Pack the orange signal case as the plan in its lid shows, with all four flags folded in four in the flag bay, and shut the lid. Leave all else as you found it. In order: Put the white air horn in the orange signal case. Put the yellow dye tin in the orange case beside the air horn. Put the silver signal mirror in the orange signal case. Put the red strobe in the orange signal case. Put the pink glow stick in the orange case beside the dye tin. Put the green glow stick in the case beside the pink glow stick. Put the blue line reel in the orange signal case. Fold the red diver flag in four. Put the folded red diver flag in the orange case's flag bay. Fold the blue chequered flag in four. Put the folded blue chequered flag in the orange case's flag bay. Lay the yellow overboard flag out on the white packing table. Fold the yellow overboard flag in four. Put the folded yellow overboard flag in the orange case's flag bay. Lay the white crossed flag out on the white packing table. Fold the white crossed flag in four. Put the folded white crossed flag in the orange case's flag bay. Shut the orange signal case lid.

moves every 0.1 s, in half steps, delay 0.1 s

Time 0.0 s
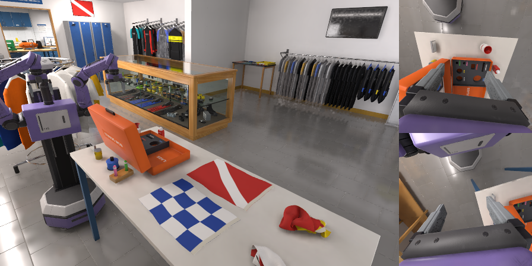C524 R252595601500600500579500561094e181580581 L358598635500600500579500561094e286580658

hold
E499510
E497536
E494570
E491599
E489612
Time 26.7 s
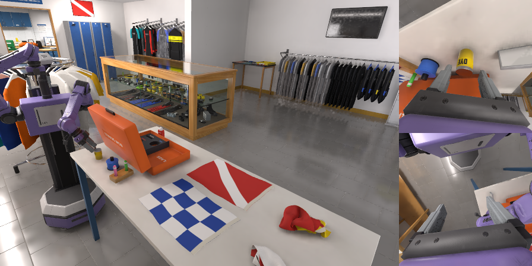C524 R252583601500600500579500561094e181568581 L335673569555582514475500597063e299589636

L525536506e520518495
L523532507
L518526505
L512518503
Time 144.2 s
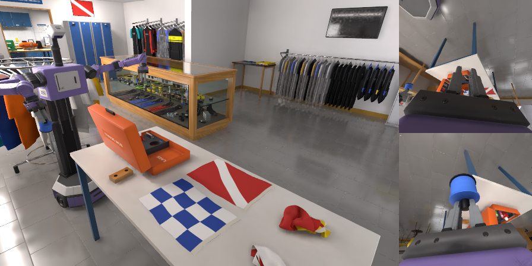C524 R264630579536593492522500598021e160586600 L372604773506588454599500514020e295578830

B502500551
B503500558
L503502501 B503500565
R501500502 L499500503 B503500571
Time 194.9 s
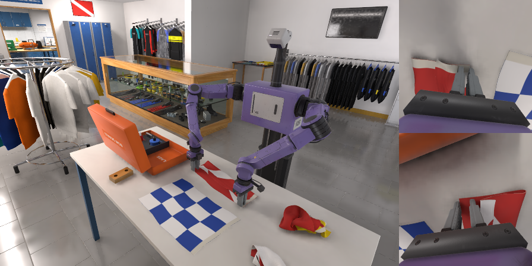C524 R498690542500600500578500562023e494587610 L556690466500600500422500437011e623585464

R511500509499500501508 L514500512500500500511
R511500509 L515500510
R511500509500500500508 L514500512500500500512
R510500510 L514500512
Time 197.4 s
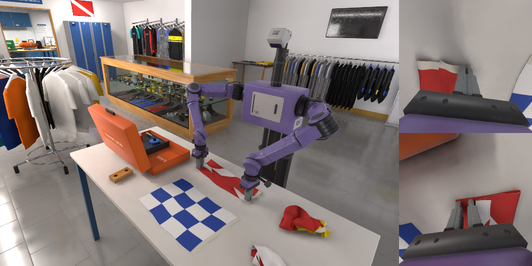C524 R506689548500600500578500563016e494585615 L566689474500600500422500437004e629580462

R501504501
R500504500 L500506500
R500504500 L500504500503500497500
R501504501500500500507 L501504501501500499508
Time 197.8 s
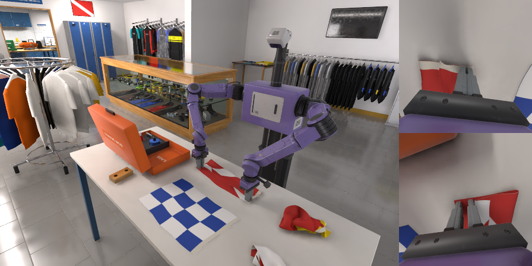C524 R506690548503600502578496562016e494586614 L567690474505600504422506437004e628581462

R503504503 L504504504500500503500
R504504504500500500506 L506504506498500504510
R506504506 L510504507
R506504506500500500506 L510504507497500503508
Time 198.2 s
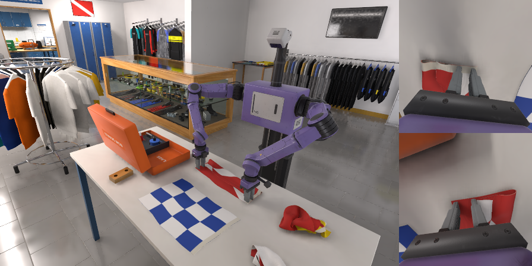C524 R506690548502600502578497562029e494586614 L567690475504600503422505437020e628581462

R507504507 L511504509497500503500
R508504506499500501505 L511504509497500503508
R510504507 L511504509
R508504506500500500506 L511504509499500501508
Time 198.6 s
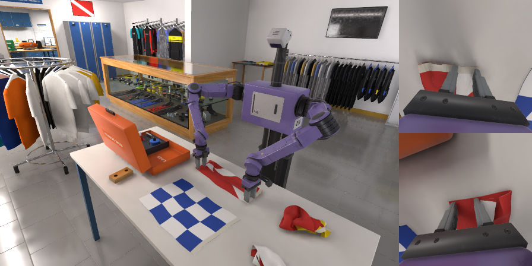C524 R507690549502600501578498563040e494586615 L569690476502600502422502437036e629580462

R508504509 L511504509
R507504507500500500506 L511504509500500500508
R508504509 L511502509
R507504507 L510504507500500500500
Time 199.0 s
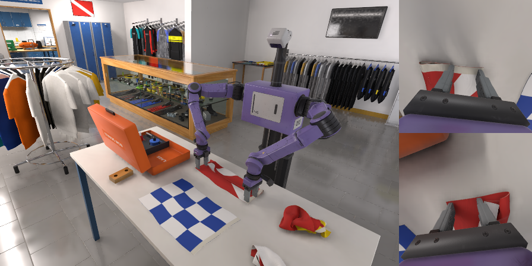C524 R508690550501600501578499563052e494586616 L570690478501600501422502437052e630579462

R506504506500500500500 L508504506499500501500
R504504504499500501500 L506504503497500503500
hold
hold
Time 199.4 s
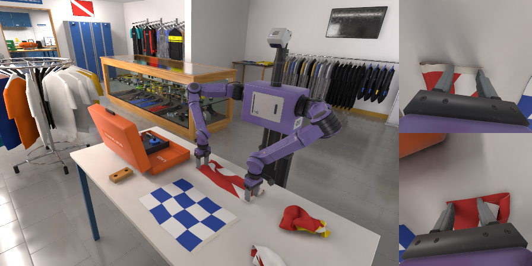C524 R509690551500600500578500563052e494586617 L571690478500600501422500437052e631579462

hold
hold
R506504506500500500490 L507506504500500500490
R511504509500500500490 L511506509500500500490
R514504512500500500490 L515504510500500500490
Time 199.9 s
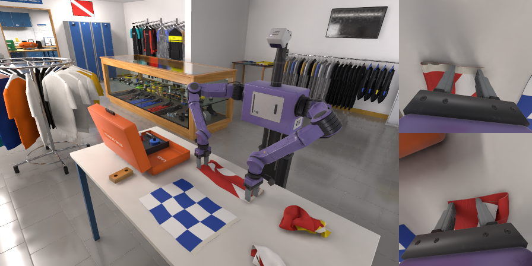C524 R509690551500600500578500563042e494586617 L571690479500600500422500437042e631578462

R517504515500500500490 L518504513500500500490
R517504515501500499490 L517504512499500501490
R517504515500500500490 L517504515499500501490
R517502515501500499490 L515504513500500500490
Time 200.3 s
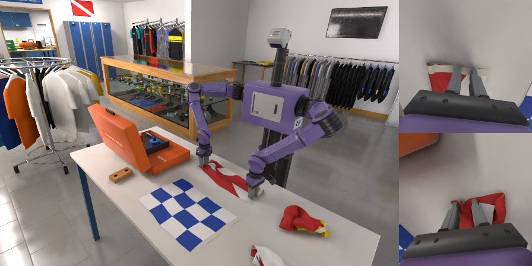C524 R512690553500600499578501563031e494585618 L574690480500600501422500437021e632577461

R514502512500500500490 L514504512500500500479e509502497
R511502509500500500490 L510502507
R506500503500500500494
R503500503500500500494
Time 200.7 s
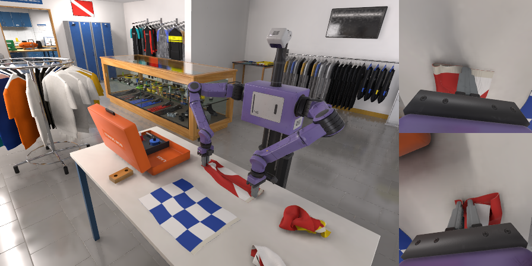C524 R514690554500600500578500563013e494585619 L576690482500600500422500437000e633577461

hold
hold
R500500500
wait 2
L501500499500500500510
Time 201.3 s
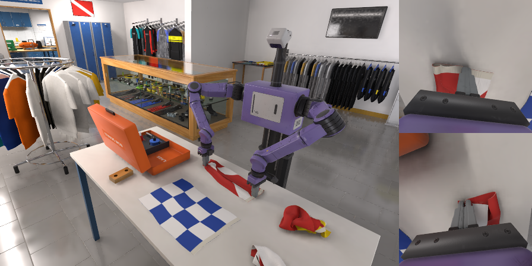C524 R514690555500600500578500563004e494585619 L576690482500600500422500437000e633577461

L499498499
L497496497
L492494494500500500512
L486494491500502500500
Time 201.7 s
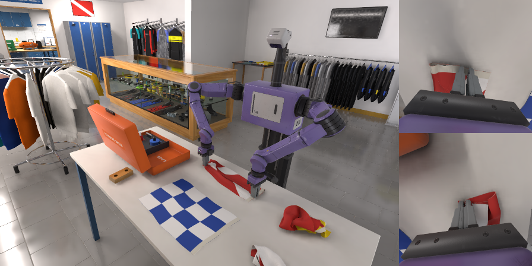C524 R514690555500600500578500563004e494585619 L576690482500600500422500437010e634577461

L479494490500504500515
L473496487
L471498487500504500510
L471502487500504500500
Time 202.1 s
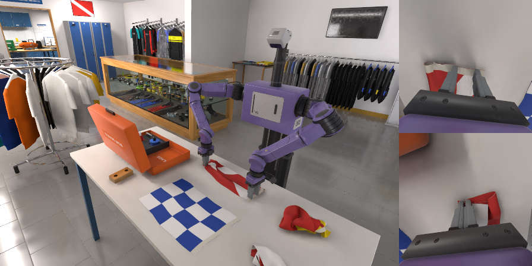C524 R514690555500600500578500563004e494585619 L573689481500600500421500438037e632577461

L475504488500504500503
L480506491
L487508493
L493508496
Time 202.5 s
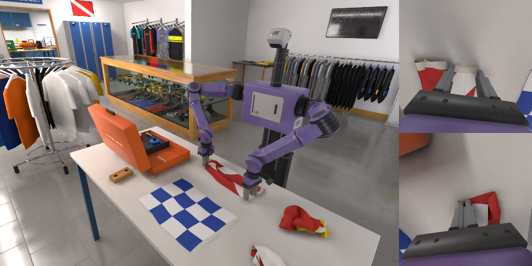C524 R514690555500600500578500563004e494585619 L569689479500600501420500440050e630578462

L496508498
L499506499
L500506500
hold
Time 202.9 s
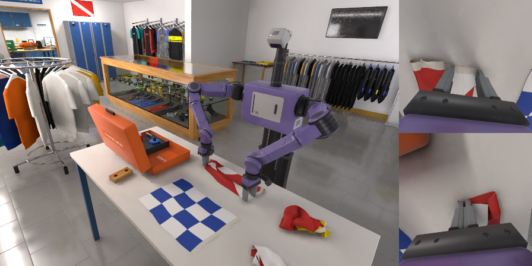C524 R514690555500600500578500563004e494585619 L568690478500600501420500440050e629579462

hold
L500506500500500500490
L500506500500500500490
L500506500500500500490
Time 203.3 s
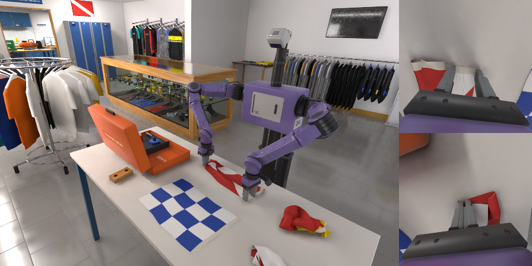C524 R514690555500600500578500563004e494585619 L568690478500600501420500440040e629579462

hold
L501506499500500500490
L501506499500500500490
L501506499500500500496
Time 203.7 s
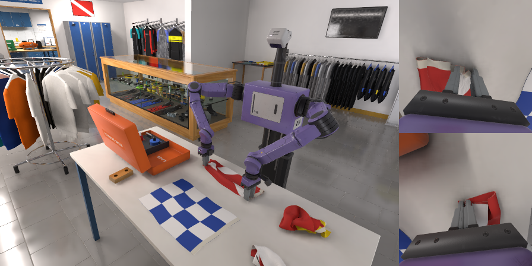C524 R514690555500600500578500563004e494585619 L568690478500600501420500440027e629579462

hold
hold
hold
L501506499499500499490
L501506499499500499490
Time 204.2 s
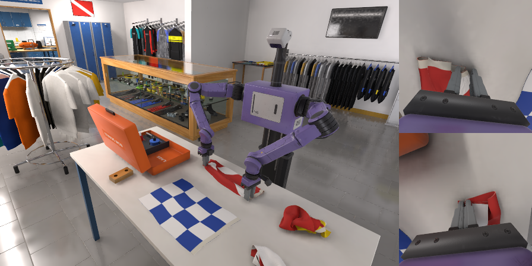C524 R514690555500600499578500563004e494585619 L568690478500600501420500440014e629579462

L501506499500500500497
hold
L501506499500500500494
L501504499500500500494
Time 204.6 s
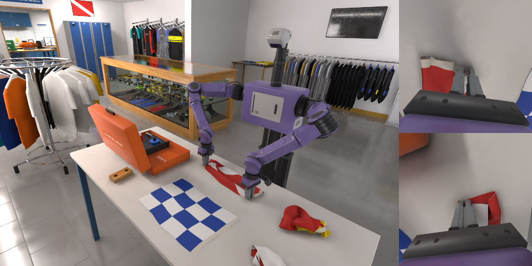C524 R514690555500600499578500563004e494585619 L568690478500600500420500440005e628579462

L503502500
hold
L503500500
L501500499e506506497
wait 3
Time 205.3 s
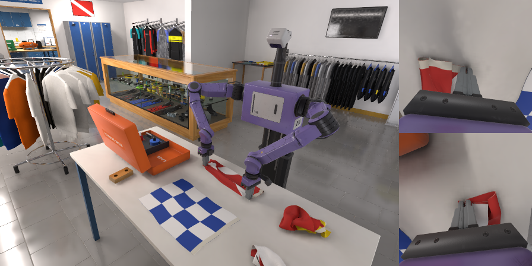C524 R514690555500600500578500563004e494585619 L568690478500600501420500440003e629579462

hold
R500496500 L503496500
R499490499 L503490500
R496480498e501496507 L504478502
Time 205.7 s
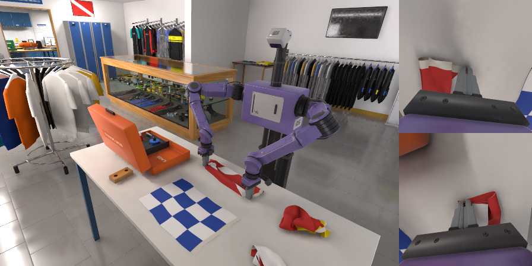C524 R514690555500600500578500563004e494585619 L568690478500600501420500440003e629580462

R496470498500498500500e501492516 L503466503
R496460498 L506454506500498500495
R496454498 L507444507500496500500
R494448497500498500495 L507440507
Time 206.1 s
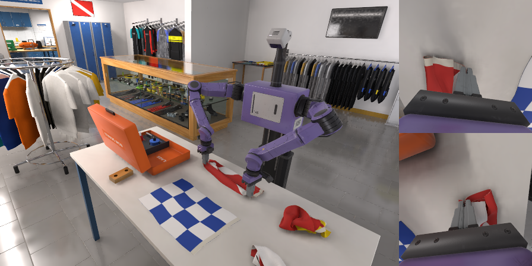C524 R514685554500600499578500563004e494584621 L569685479500600500420500440002e631577462

R493446496 L508438506499496499500
R493442496 L508434506
R492438494501498501500 L507430504500496500500e527462502
R492430494e504476521 L507422504500496500500e532460502
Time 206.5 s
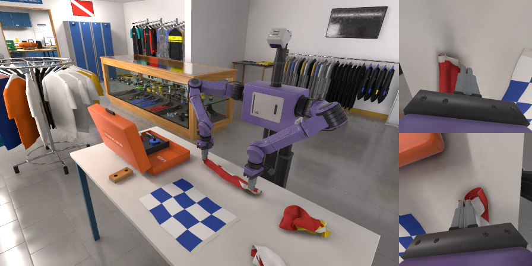C524 R512677554500600499577500564003e494580624 L570675480500600500422500438002e634570462

R490420493501496499500 L507416504500494500500e537458504
R492412491501496499500 L507408502500494500500
R489406491501494499500 L507402502500494500500
R490402490500494500500 L506398503501494499500
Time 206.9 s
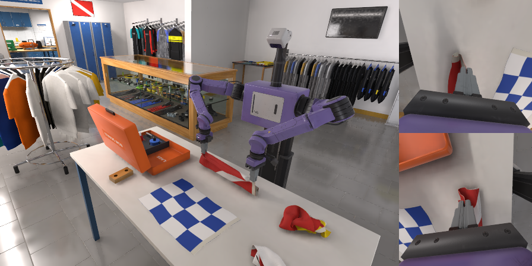C524 R511664553500600500576500565003e495576628 L571662480499600500423499436002e640563462

R489400488500494500500 L506398503501494499500e536452515
R489400488500494500500 L506398503501494499500e536456515
R489400488 L507398502500494500500e535458516
R489400488500494500500 L507396502499494499500e534458518
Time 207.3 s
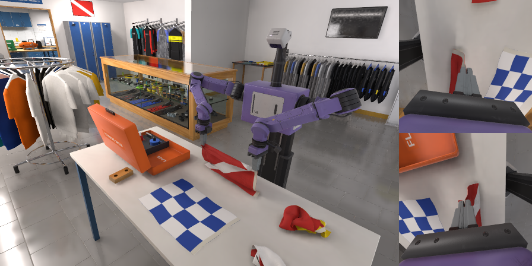C524 R509649551500600500574500567003e497570630 L572646481499600500426500433002e646556464

R489402488 L507398502499494499500
R490408490500494500500 L506404503500494497500
R492418491 L506416503501494499500
R493436493 L504434502
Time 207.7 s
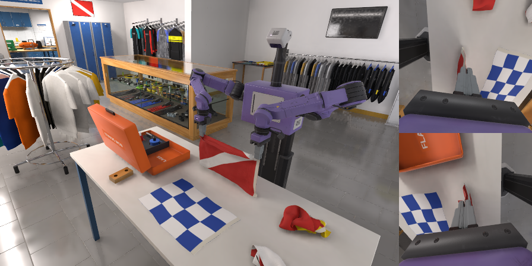C524 R508634549500600499572500569003e498565632 L573630481500600500428500431002e651549467

R494454494501496501500 L503454500
L501474499500498500500
hold
R500496500 L500496500
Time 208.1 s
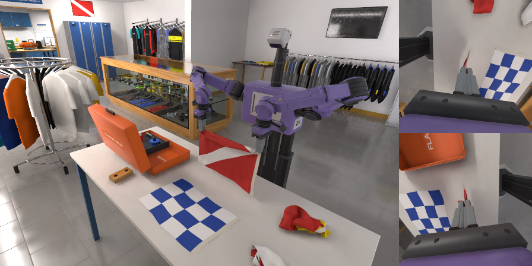C524 R507627548500600500571500570003e500561632 L573623481500600500429500430002e653546469

hold
hold
hold
R500500500
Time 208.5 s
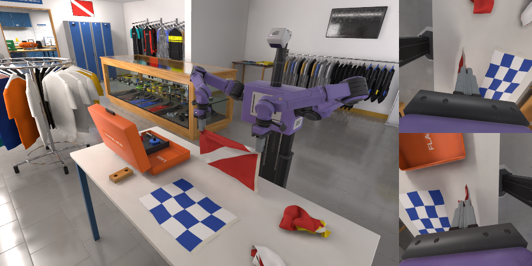C524 R507627548499600500571500571003e500561631 L573623481500600500429500430002e654546469

hold
hold
hold
hold
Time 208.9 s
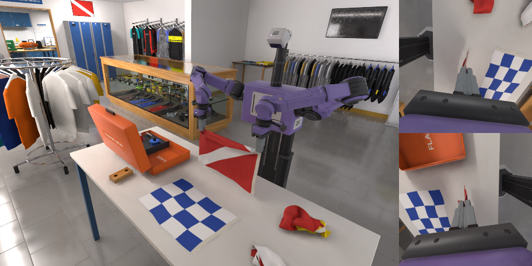C524 R507627548499600500571500571003e500561631 L573623481500600500429500430002e654546469

hold
hold
hold
hold
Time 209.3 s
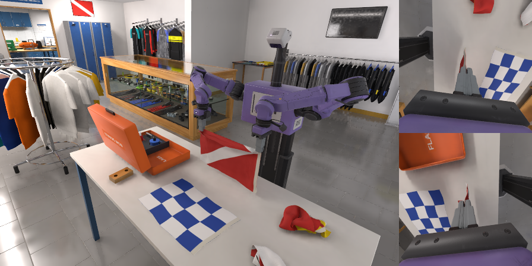C524 R507627548499600500571500571003e500561631 L573623481500600500429500430002e653546469

hold
hold
hold
hold
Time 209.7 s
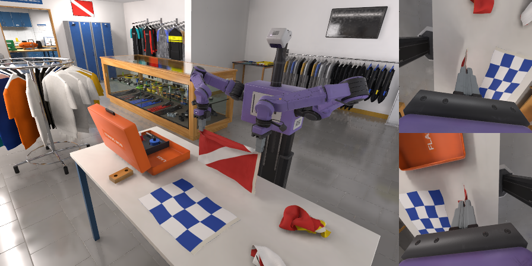C524 R507627548499600500571500571003e500561631 L573623481500600500429500430002e653546469

hold
hold
hold
hold
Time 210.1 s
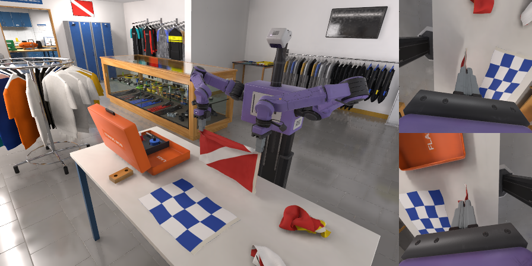C524 R507627548499600500571500571003e500561631 L573623481500600500429500430002e653546469

hold
hold
R499502499e497508500 L499502499
R497504497 L497504497
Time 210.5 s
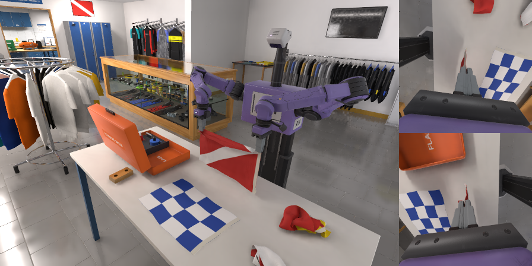C524 R507627548499600500571500571003e500561631 L573623481500600500429500430002e653546469

R492510494 L493510493
R489514491 L489514488
R486520486 L486520486
R483524483 L483522483
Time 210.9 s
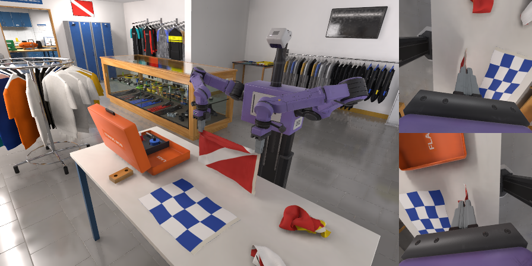C524 R506628547500600500571500571003e499562631 L572624480500600500429500430002e653546469

R485526484 L486526486
R490528490 L492528489
R499528499 L500528497e495516491
R507530507 L507528507
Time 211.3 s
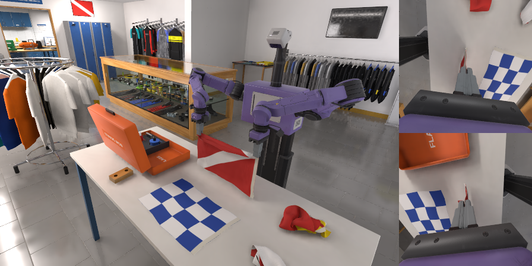C524 R503632545500600500571500571003e498563628 L570628478500600500429500430002e650548468

R515530516 L515530516
R522532523 L522532523
R528536529 L528536529
R530540532 L530540532
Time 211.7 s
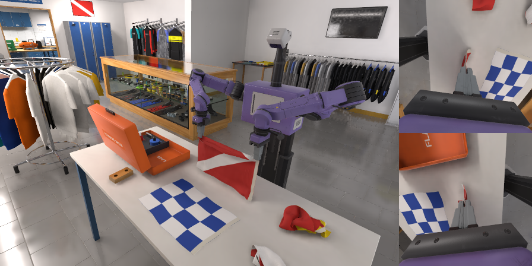C524 R506637547499600500571501571003e498565629 L572633480500600500429500430002e650549467

R533544535 L535544533
R536548538 L536548535
R537550539e497528525 L539550538e509516492
R537552539 L537552539e506516492
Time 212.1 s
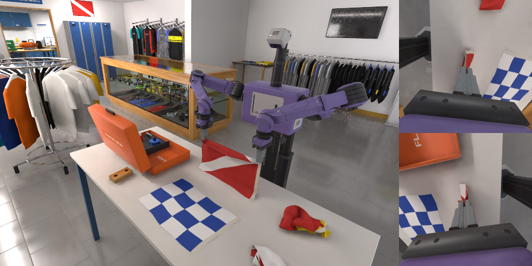C524 R511644552499600500571501571003e498567632 L577640485500600500429500430002e652550467

R537552539 L539554540e503516492
R537554539 L537554539e500516492
R537554539 L537554539
R539554538 L537554539
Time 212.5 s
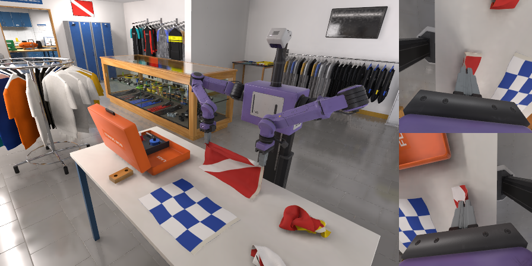C524 R517652558499600500571501571003e498572636 L583648491500600500429500430002e652553465

R537554539 L539554538
R539552538 L539554538
R539554540 L540552539
R537552539 L537552539e485520493
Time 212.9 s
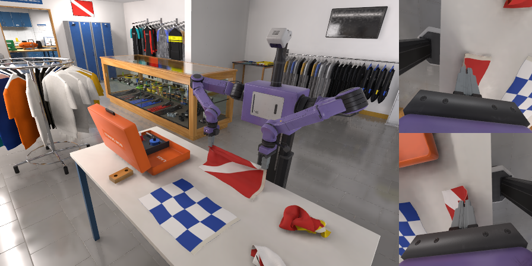C524 R523661564499600500571501571003e498575638 L589657497500600500429500430002e651555464

R535550536 L535548536e485520493
R530544532 L530544532e485522493
R524534525 L525534526
R518524519 L518524519
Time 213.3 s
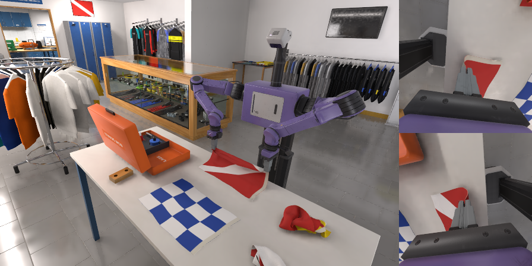C524 R528668569499600500571501571003e498579640 L594664502500600500429500430002e649558463

L511514512
R506506506
hold
hold
